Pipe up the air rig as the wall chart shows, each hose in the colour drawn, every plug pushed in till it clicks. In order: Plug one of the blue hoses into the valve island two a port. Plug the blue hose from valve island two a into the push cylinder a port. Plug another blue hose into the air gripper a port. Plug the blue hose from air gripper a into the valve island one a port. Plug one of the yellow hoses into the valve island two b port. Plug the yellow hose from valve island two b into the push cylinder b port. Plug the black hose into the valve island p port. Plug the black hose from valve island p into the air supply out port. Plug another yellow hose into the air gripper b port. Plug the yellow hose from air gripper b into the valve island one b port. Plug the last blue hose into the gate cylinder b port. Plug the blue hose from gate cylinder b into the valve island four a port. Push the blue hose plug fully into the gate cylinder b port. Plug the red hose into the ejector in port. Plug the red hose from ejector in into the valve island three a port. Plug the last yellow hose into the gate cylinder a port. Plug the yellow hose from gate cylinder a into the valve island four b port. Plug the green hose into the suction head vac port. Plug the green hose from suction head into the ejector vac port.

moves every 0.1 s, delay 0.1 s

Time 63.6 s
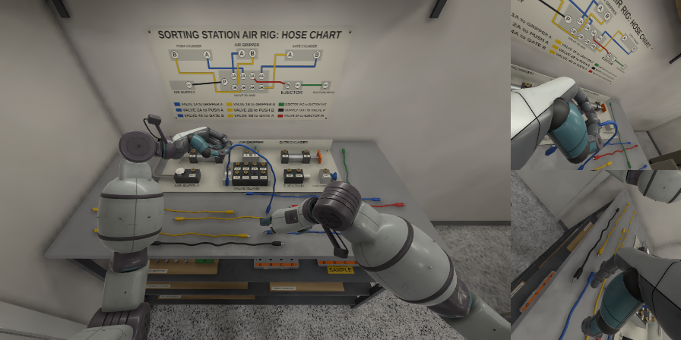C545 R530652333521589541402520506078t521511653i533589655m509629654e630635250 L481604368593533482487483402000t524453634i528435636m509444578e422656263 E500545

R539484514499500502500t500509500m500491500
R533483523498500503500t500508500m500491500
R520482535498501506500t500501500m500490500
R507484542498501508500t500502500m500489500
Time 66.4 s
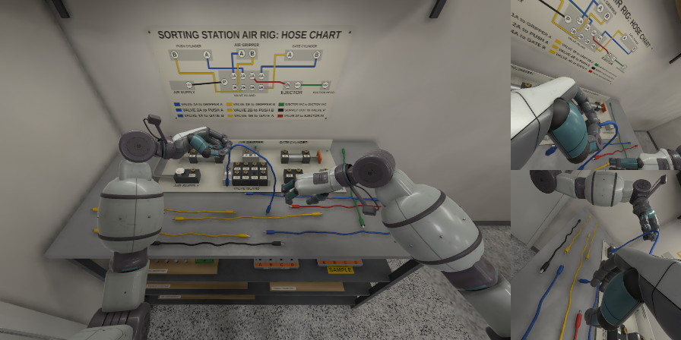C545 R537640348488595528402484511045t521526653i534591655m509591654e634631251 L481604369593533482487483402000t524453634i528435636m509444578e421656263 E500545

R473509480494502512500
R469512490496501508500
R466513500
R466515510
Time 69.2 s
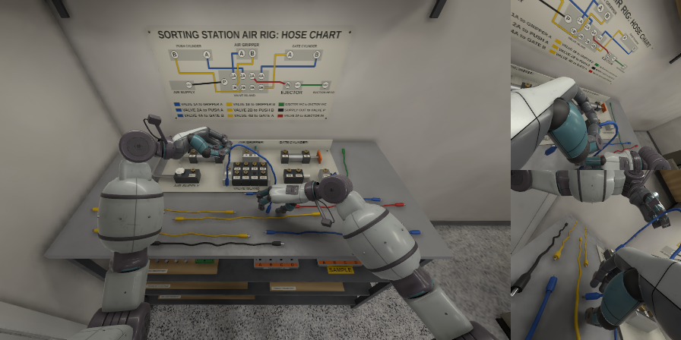C545 R515661356469592523408465518039t521529653i534587655m509588654e614646250 L481604369593533482487483402000t524453634i528435636m509444578e421656263 E500545

Rt500504500i500495500m500495500
Rt500504500i500495500m500495500
Rt500504500i500495500m500495500
Rt500504500i500495500m500495500
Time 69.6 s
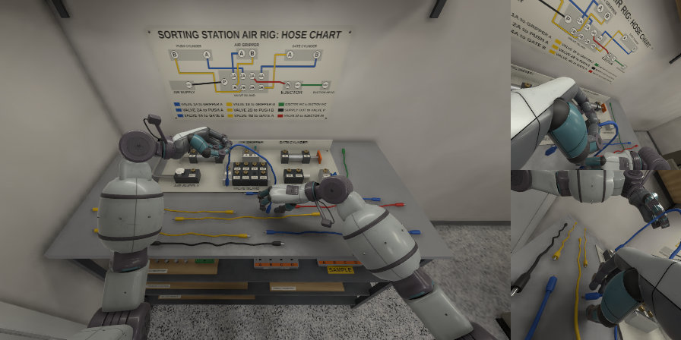C545 R515661356469592523408464517028t522533653i534581655m509582654e614646250 L481604368593533482487483402000t524453634i528435636m509444578e421656263 E500545

Rt500504500i500495500m500495500
Rt500504500i500494500m500495500
Rt500505500i500494500m500495500
Rt500505500i500494500m500495500
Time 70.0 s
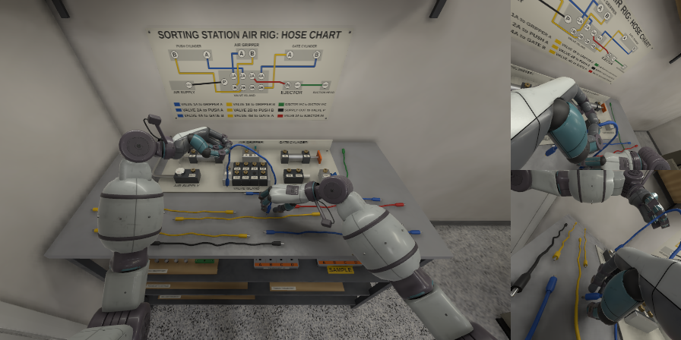C545 R515661356469592523408464517017t522538653i534575655m509576655e614646250 L481604369593533482487483402000t524453634i528435636m509444578e421656263 E500545

Rt499505500i500494500m500495500
Rt499505500i500494500m500495500
Rt499500500i500498500m500498500
Rt501509497i499496498m500497498
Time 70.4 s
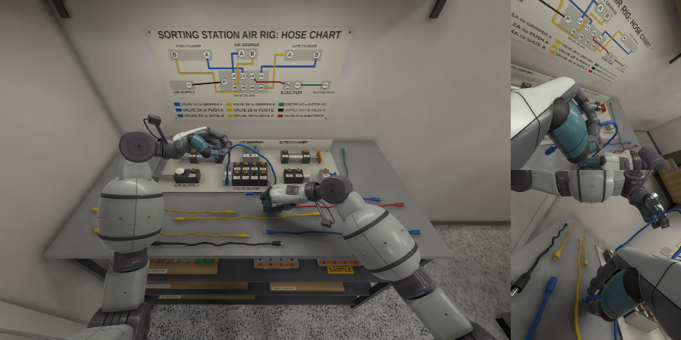C545 R515661356469592523408464517007t521542654i534569655m509571655e614646250 L481604369593533482487483402000t524453634i528435636m509444578e421656263 E500545

Rt502518494i498493497m500493496
Rt503525491i497489495m499490494
Rt503523492m499490495
Ri497488495m499489495
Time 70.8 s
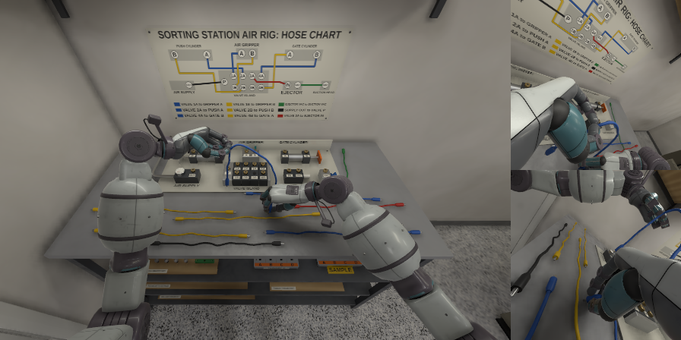C545 R515661356469592523408464517004t522544653i534568655m509569654e614646250 L481604368593533482487483402000t524453634i528435636m509444578e421656263 E500545

hold
hold
R499485502m499490496
R498468505
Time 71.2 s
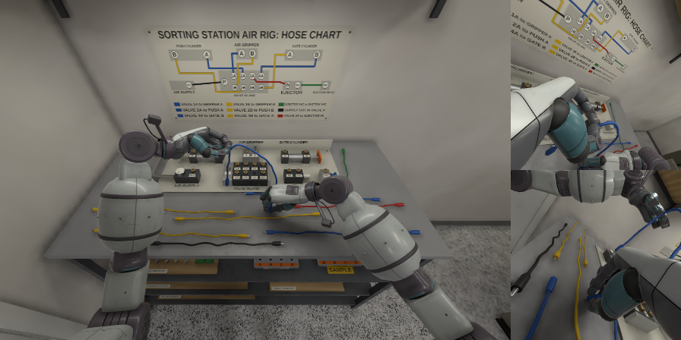C545 R515661356469592523408464517003t522545653i534567654m509569654e614646250 L481604369593533482487483402000t524453634i528435636m509444578e421656263 E500545

R497454509
R495451512 L498501501
R488455522501499498500e489489542 L491503505503503498500
R480463532502497496500e479488551 L482505509507505496500
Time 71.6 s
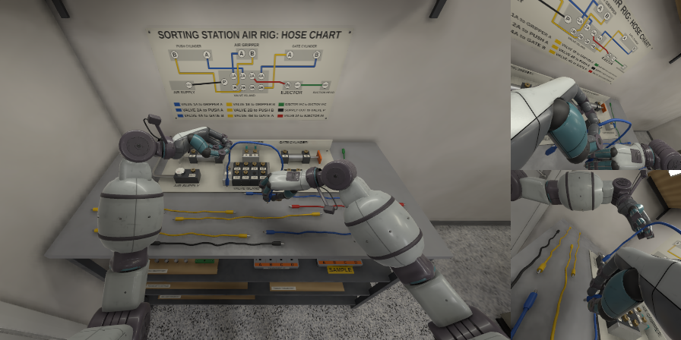C545 R514644359469592523408464517003t522545653i534567654m508568654e615643259 L481604369593533482487483402000t524453634i528435636m509444578e421656263 E500545

R473477541503495494500e472487555 L473508514509507493500
R470488547505495493500 L468508516511508492500
R469496548505495493500 L467508516512509491500
R470498549506495493500 L468507515512509491500
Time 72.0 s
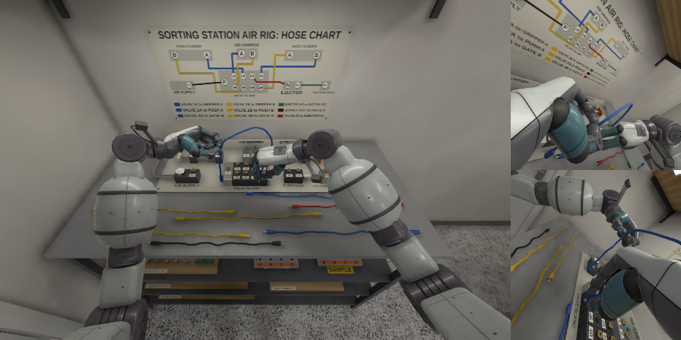C545 R504634375474593526405471510003t522545653i534567654m508568654e605637281 L471607373593528477477496403000t524453634i528435636m509444578e420655265 E500545

R476502549505496494500 L472506514511508492500
R481509549504497496500 L477506512509507494500
R489514545502498498500 L482505509507505495500
R495516538 L486503507505504497500
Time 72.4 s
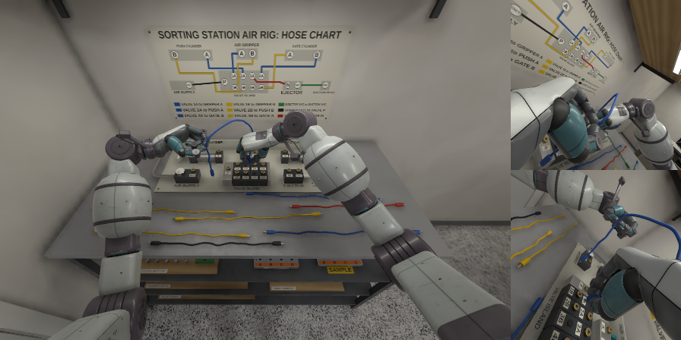C545 R494635396480593530402478503003t522545653i533567654m508568654e591630298 L459609378593522470466515407000t524453634i528435636m509444578e419652270 E500545

R500514529t501522492m500491496 L492501504503502498500
R501512521
R501507511
hold
